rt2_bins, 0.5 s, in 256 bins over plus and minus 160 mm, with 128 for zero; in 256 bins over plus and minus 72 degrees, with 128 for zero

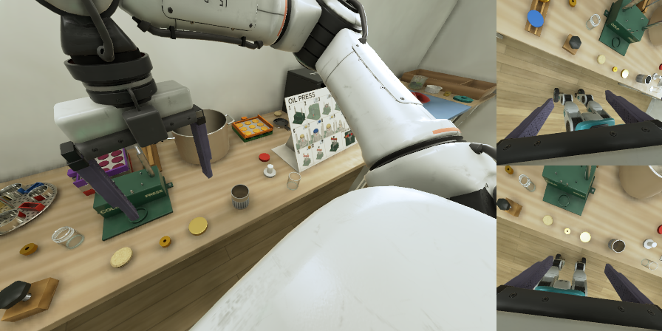R 365 -79 264, 0 0 -100, 0 -100 0, 128. L 346 294 229, 0 -37 -93, 29 -89 36, 128. Base. Head -41 43. Camera 132 -55 497, 55 -48 -68, -66 -75 0

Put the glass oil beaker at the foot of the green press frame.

0 128 128 128 128 128 128 0 133 99 133 141 128 112 0 128 128 128 128 128
